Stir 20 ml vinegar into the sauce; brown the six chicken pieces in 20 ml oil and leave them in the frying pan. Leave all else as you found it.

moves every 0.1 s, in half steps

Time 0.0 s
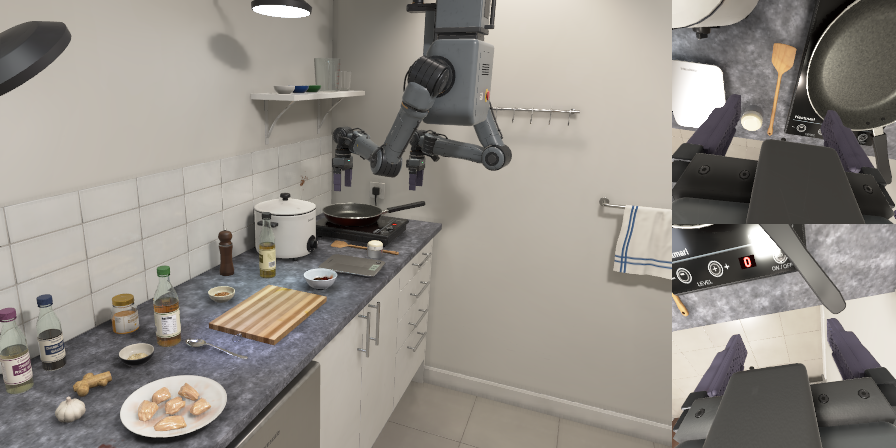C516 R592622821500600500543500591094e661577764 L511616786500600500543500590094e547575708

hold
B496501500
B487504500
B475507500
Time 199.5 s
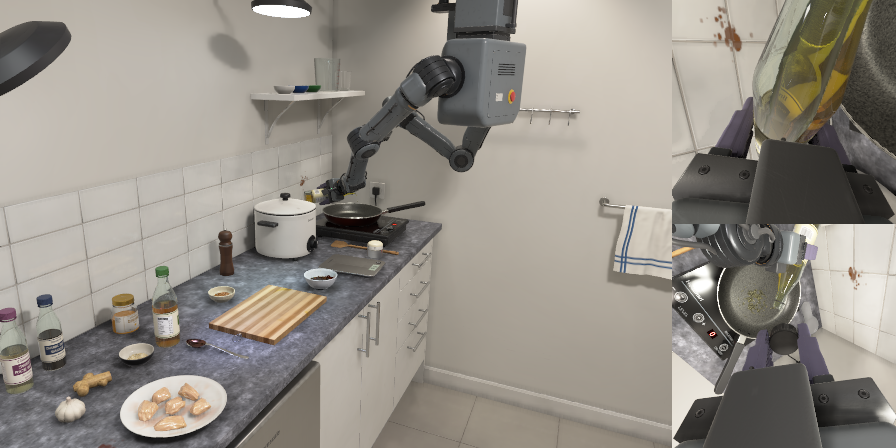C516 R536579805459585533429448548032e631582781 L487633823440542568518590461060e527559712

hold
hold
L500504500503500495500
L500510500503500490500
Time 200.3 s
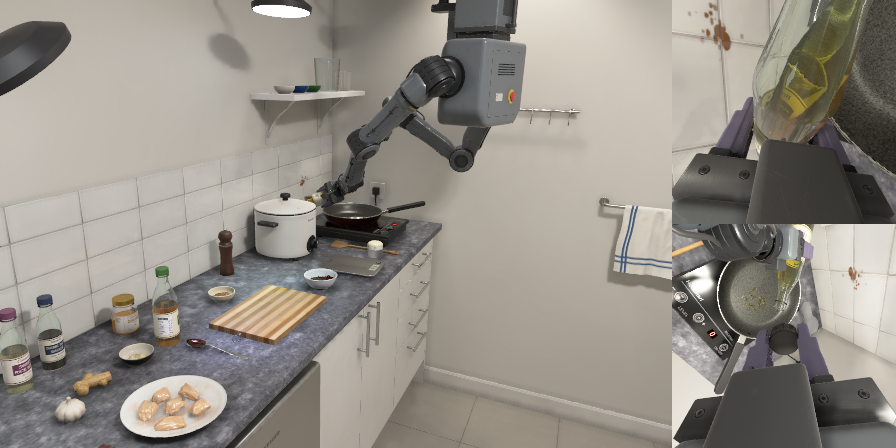C516 R536579805459585533429448548032e631582781 L488636823447548570534588466060e527559710

L503496502505500482500
hold
hold
hold
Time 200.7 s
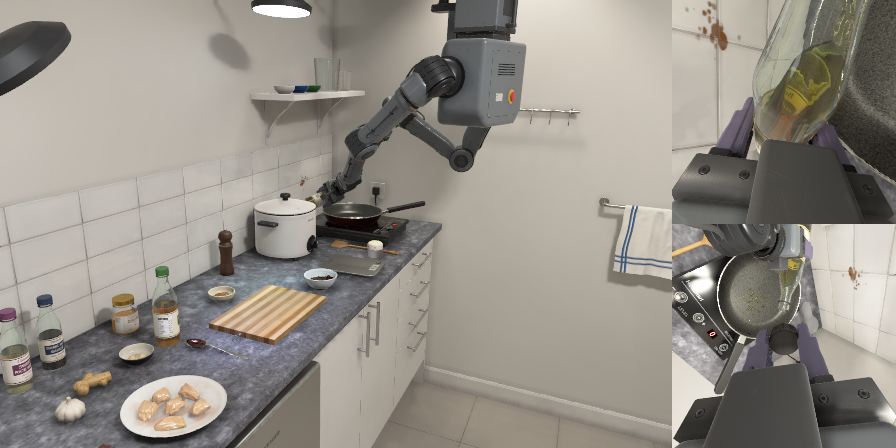C516 R536579805459585533429448548032e631582781 L489636823451550571541585467060e525559709

hold
hold
L505488503503500486500
L511478501507500472500
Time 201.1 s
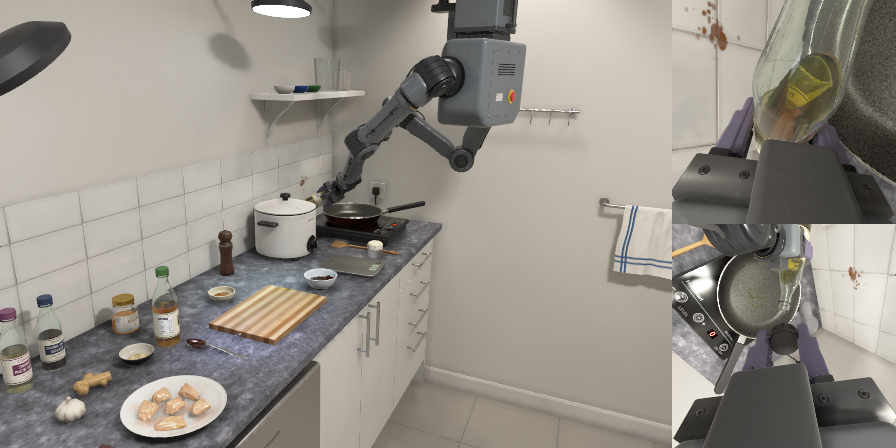C516 R536579805459585533429448548032e631582781 L489635823454552572544584468060e524559708

L513468493511498460500e464488461
L521468480514496455500e464492445
L522476448516492459500e468506418
L523490414519486467500e477516395
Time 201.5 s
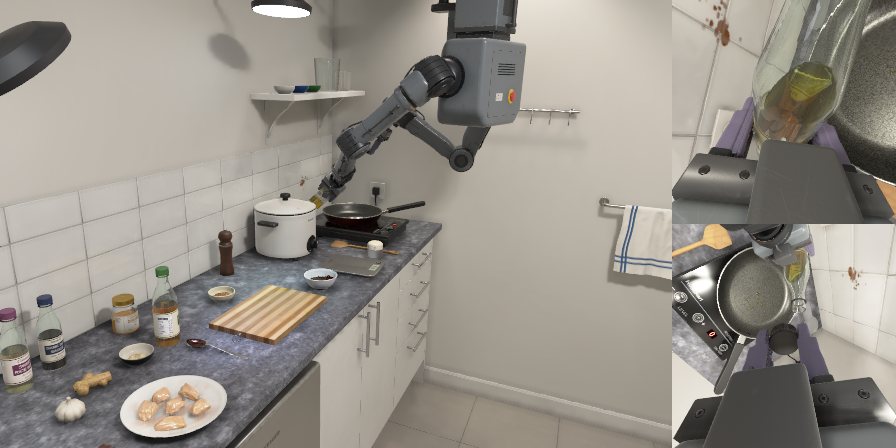C516 R536579805459585533429448547032e631582781 L493629818468557576569569478060e517558695

L521502394517482473500
L520504396516482477500
L519504398515482478500
L520504396516480479500
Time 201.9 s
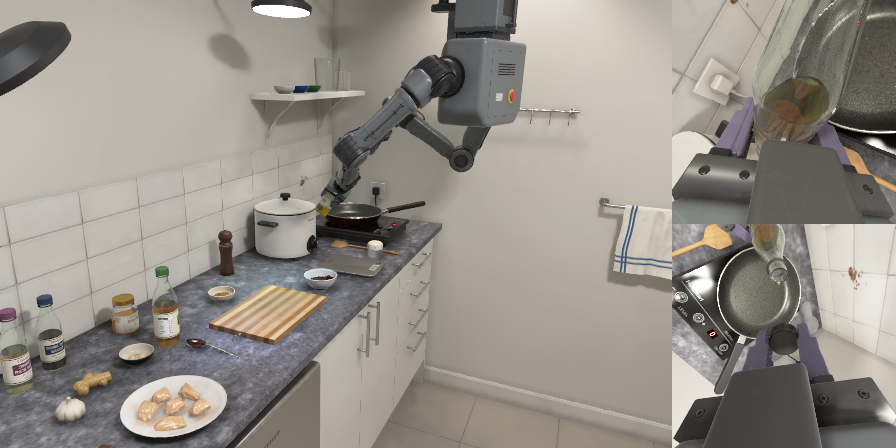C516 R536579805459585533429448548032e631582781 L498630795468554578583555496060e516561671

L518506395516480479500
L517504397515482478500e509490411
L517504397515482478500e510484416
L519504398516482479500e516484419
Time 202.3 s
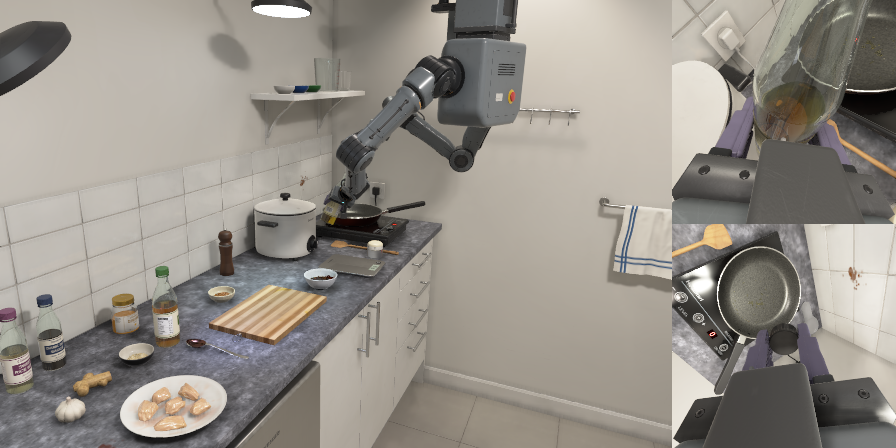C516 R536579805459585533429448548032e631582781 L502631772465550579590540515060e519559650

L520506396516482479500
L517504397515482478500
L517504397515480478500
L519504398515480478500
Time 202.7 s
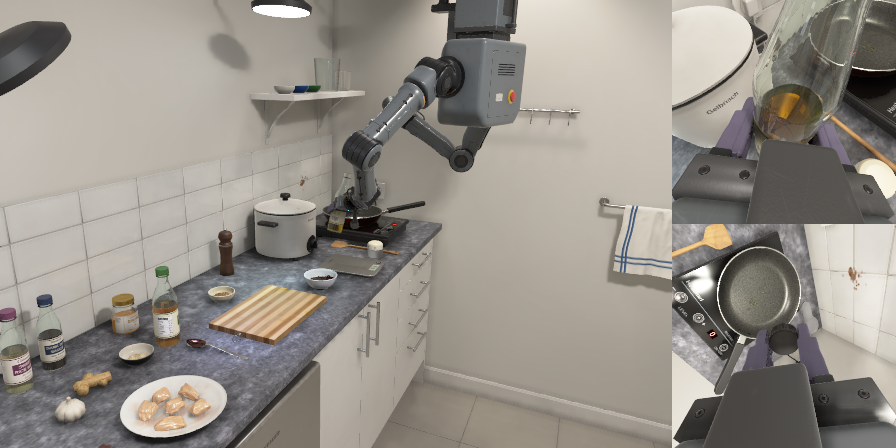C516 R536579805459585533429448548032e631582781 L506632749461547579592522532060e523554634

L519508398515482478500
L514516402514484480500
L512536422512486484500
L511558444509488489500e522520498
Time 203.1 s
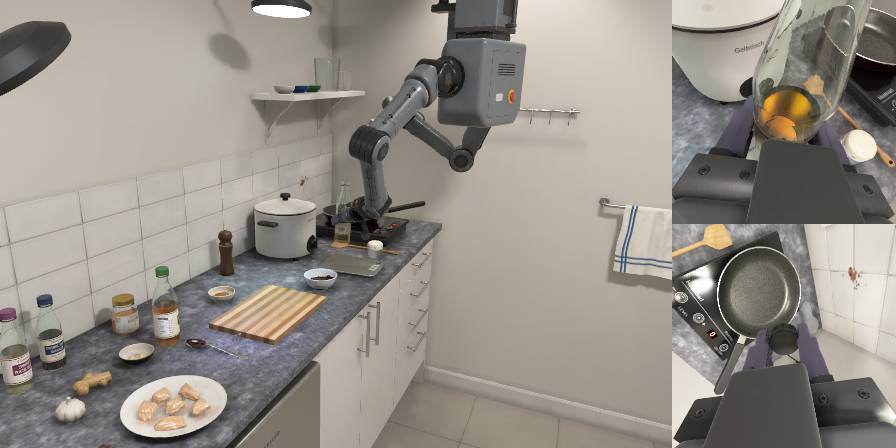C516 R536579805459585533429448548032e631582781 L509637728459545579589504545060e527550624

L507574472506494494500
L501576489
L499560497
L500538500
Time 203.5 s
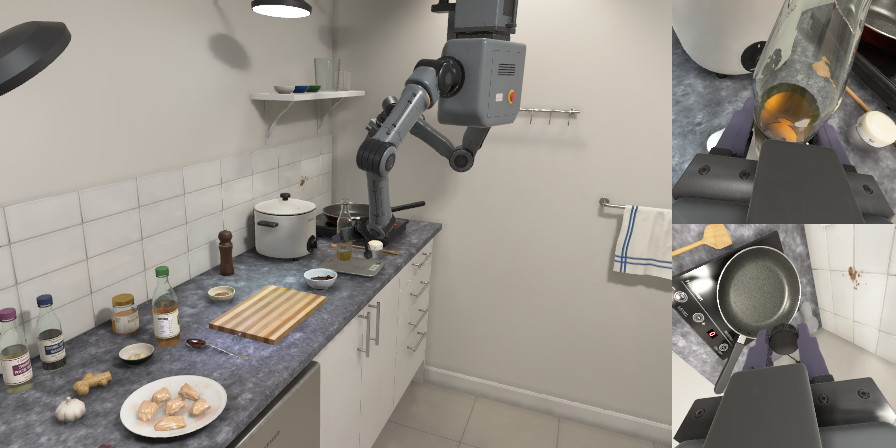C516 R536579805459585533429448548032e631582781 L510651724458544579588500547060e533559628

L498518499
hold
hold
hold
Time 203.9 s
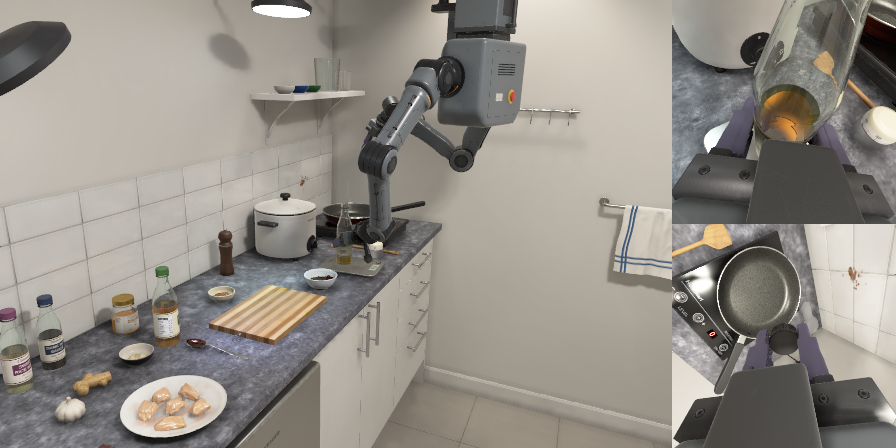C516 R536579805459585533429448548032e631582781 L510655724458545579588500547060e534561629

L499500502500500500510
hold
hold
L501500498
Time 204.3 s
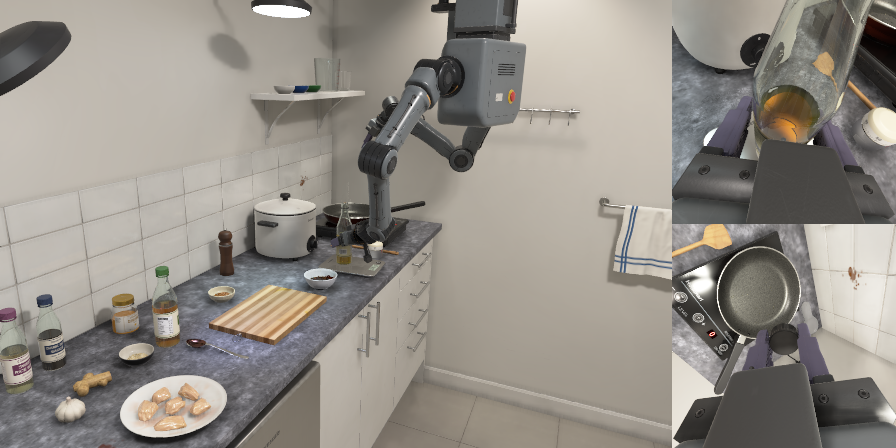C516 R536579805459585533429448548032e631582781 L510655724458545579588500547070e534561630

hold
hold
hold
hold
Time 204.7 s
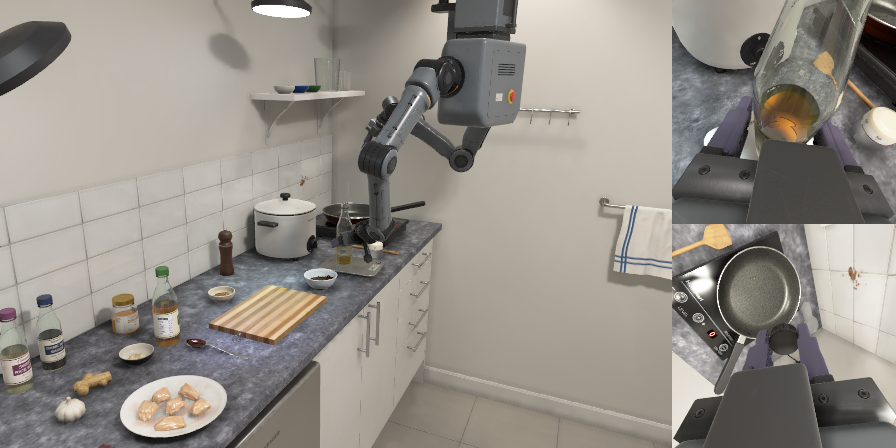C516 R536579805459585533429448548032e631582781 L510655724458545579588500547070e534561629

hold
L501500498
hold
hold
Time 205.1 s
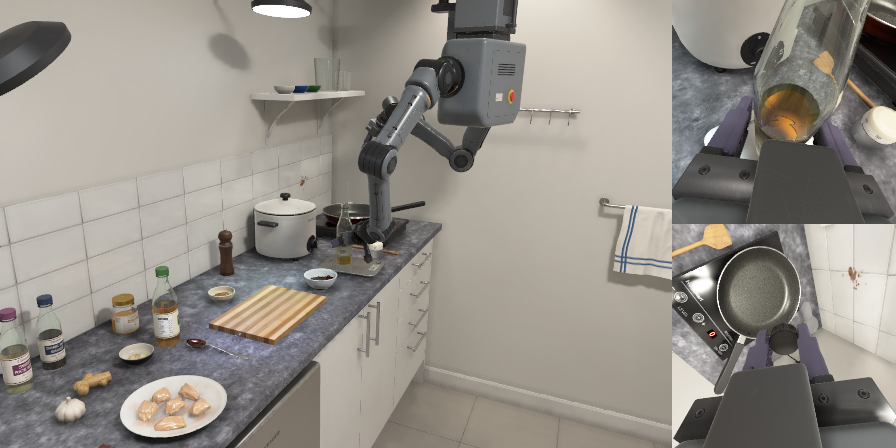C516 R536579805459585533429448548032e631582781 L510655724458545579588500547070e534561629

hold
hold
hold
hold
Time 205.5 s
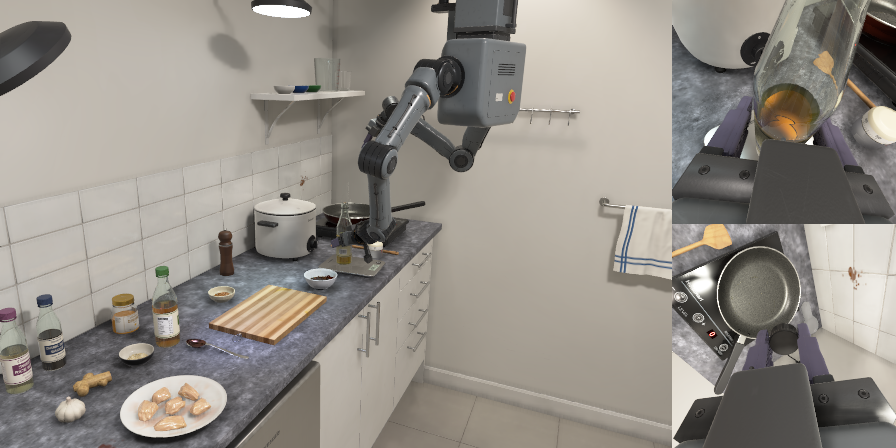C516 R536579805459585533429448548032e631582781 L510655724458545579588500547070e534561629

hold
hold
hold
hold
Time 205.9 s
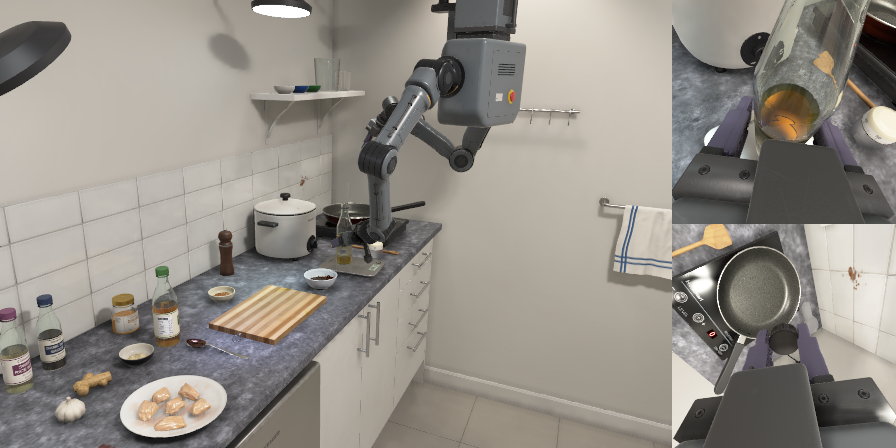C516 R536579805459585533429448548032e631582781 L510655724458545579588500547070e534561629

hold
hold
hold
hold
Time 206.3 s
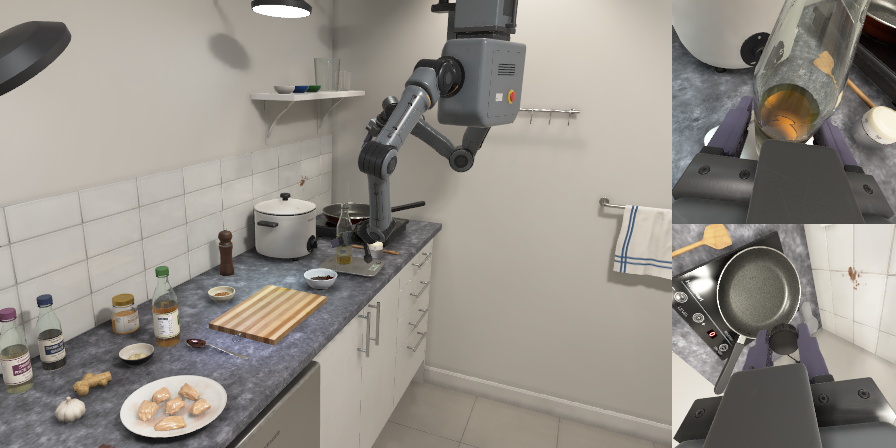C516 R536579805459585533429448548032e631582781 L510655724458545579588500547070e534561629

hold
hold
hold
hold
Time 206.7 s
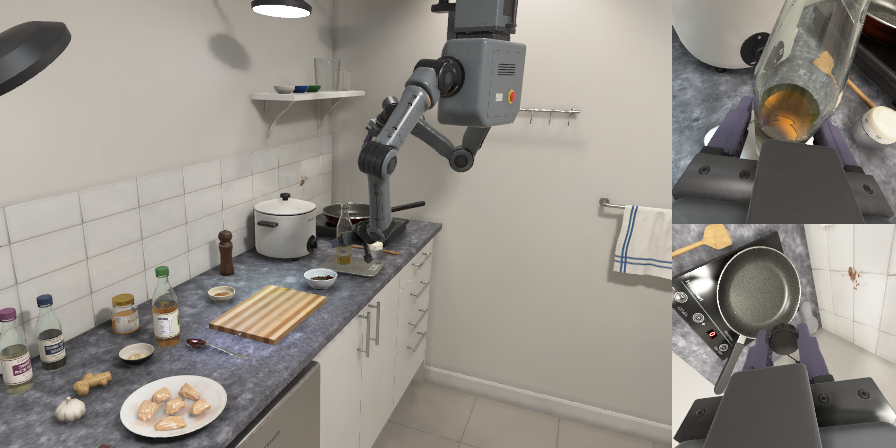C516 R536579805459585533429448548032e631582781 L510655724458545579588500547070e534561629

hold
hold
hold
hold
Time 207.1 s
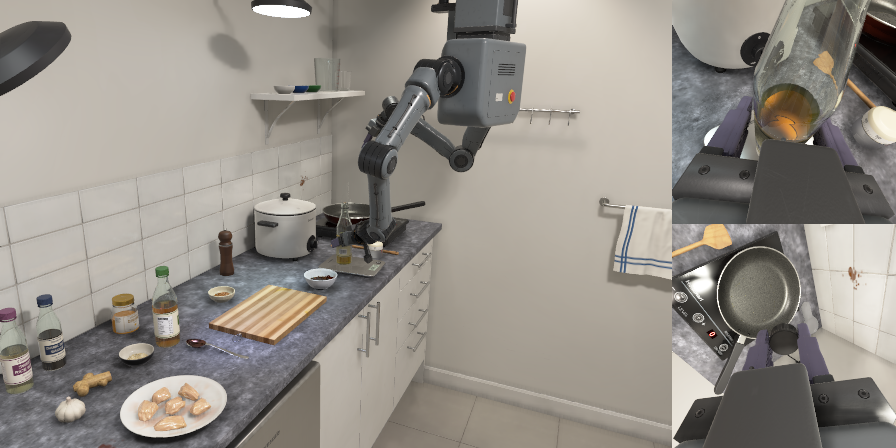C516 R536579805459585533429448548032e631582781 L510655724458545579588500547070e534561629

hold
hold
hold
hold
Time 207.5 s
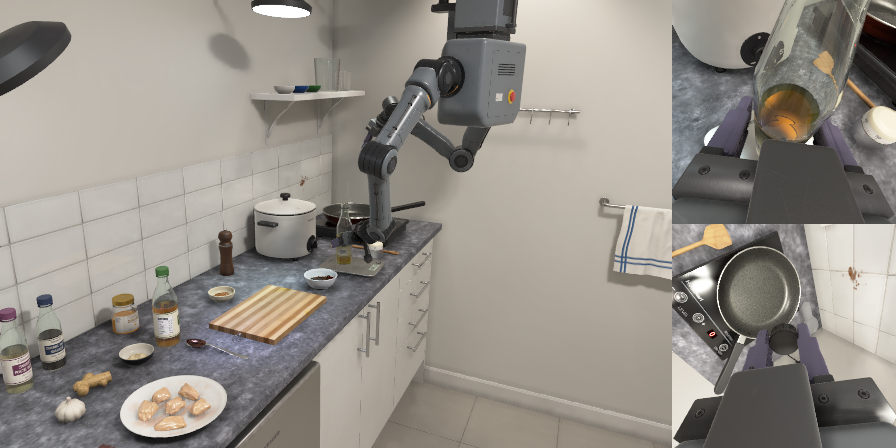C516 R536579805459585533429448548032e631582781 L510655724458545579588500547070e534561629

hold
hold
hold
hold
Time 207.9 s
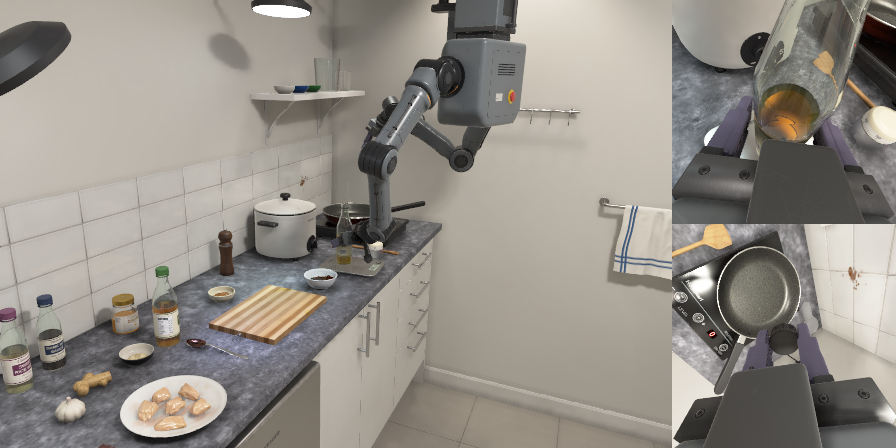C516 R536579805459585533429448548032e631582781 L510655724458545579588500547070e534561629

hold
hold
hold
hold
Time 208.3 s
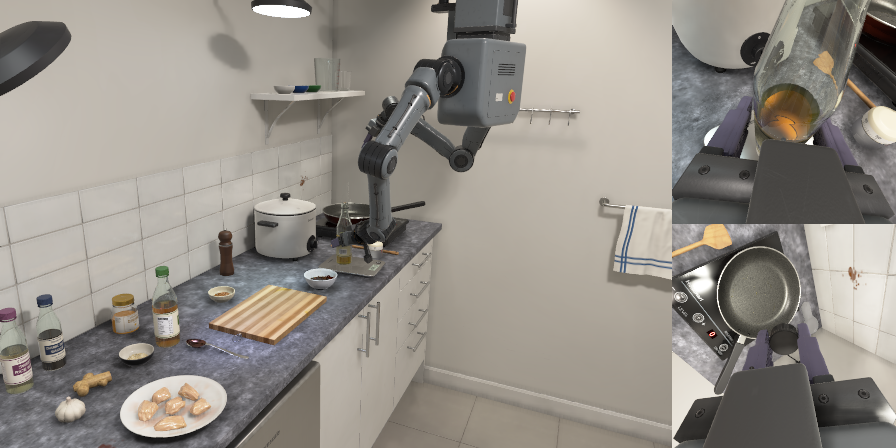C516 R536579805459585533429448548032e631582781 L510655724458545579588500547070e534561629

hold
hold
hold
hold
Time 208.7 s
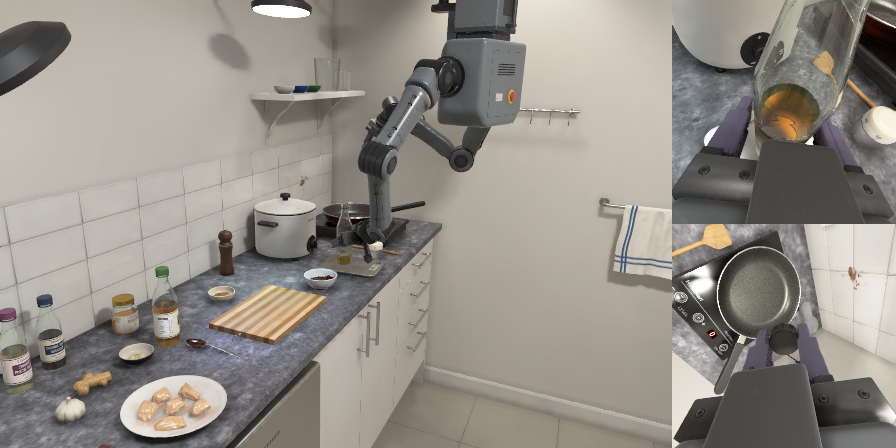C516 R536579805459585533429448548032e631582781 L510655724458545579588500547070e534561629

hold
hold
hold
hold
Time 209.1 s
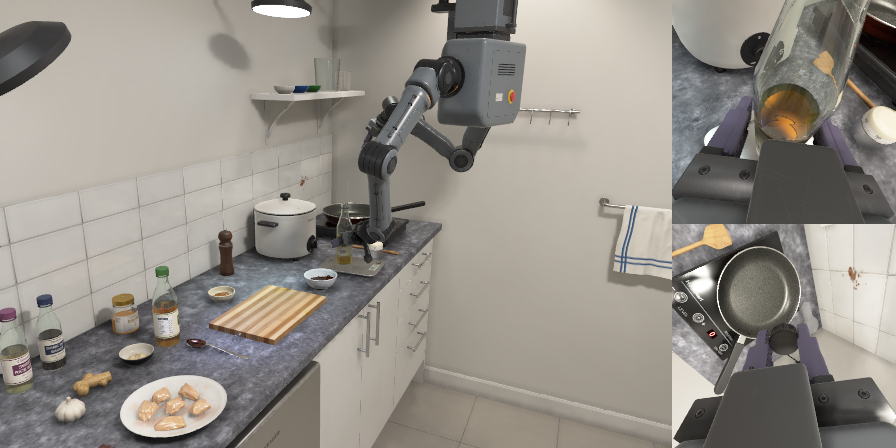C516 R536579805459585533429448548032e631582781 L510655724458545579588500547070e534561629

hold
hold
hold
hold
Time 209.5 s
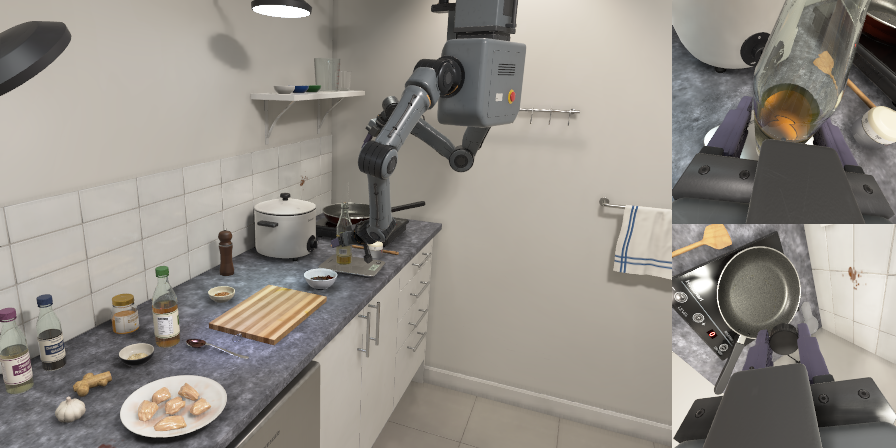C516 R536579805459585533429448548032e631582781 L510655724458545579588500547070e534561629

hold
hold
hold
hold
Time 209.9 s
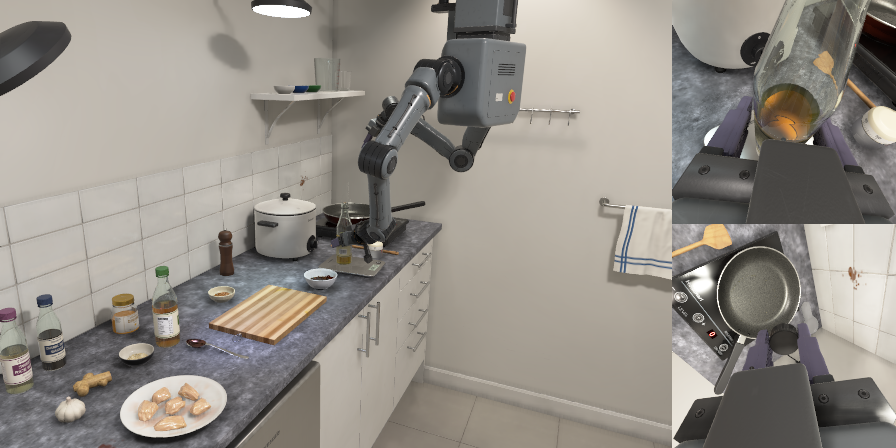C516 R536579805459585533429448548032e631582781 L510655724458545579588500547070e534561629

hold
hold
hold
hold
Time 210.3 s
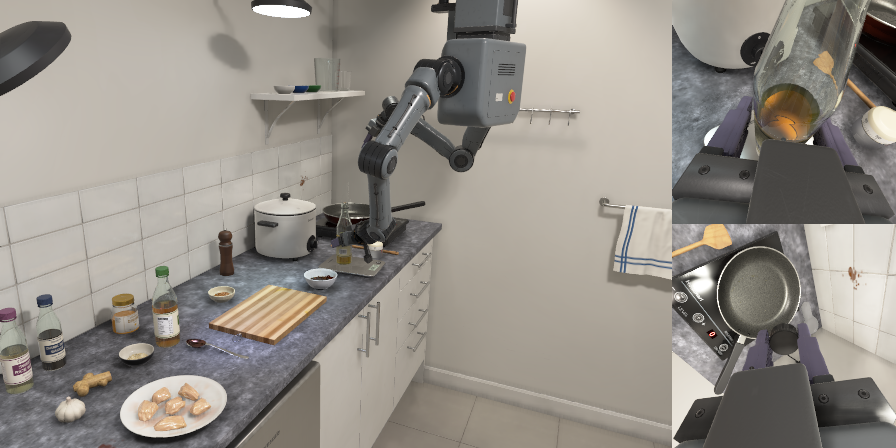C516 R536579805459585533429448548032e631582781 L510655724458545579588500547070e534561629

hold
hold
hold
hold
